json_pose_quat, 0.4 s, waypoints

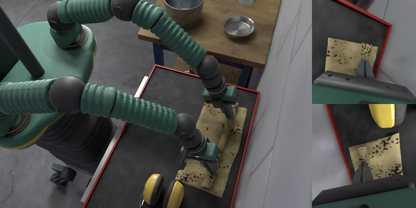R 734 -75 984, 42 -1 -91, -91 2 -42, 7. L 740 148 985, 43 -1 -90, 90 -2 43, 3. Base. Camera 722 -391 1884, -25 46 -85, 93 37 -7
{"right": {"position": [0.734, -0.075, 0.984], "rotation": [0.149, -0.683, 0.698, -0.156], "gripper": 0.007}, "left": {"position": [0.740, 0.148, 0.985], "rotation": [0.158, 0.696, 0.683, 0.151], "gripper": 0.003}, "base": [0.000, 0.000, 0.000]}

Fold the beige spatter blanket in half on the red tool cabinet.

{"right": {"position": [0.733, -0.075, 0.983], "rotation": [0.149, -0.683, 0.697, -0.157], "gripper": 0.022}, "left": {"position": [0.740, 0.149, 0.984], "gripper": 0.014}}
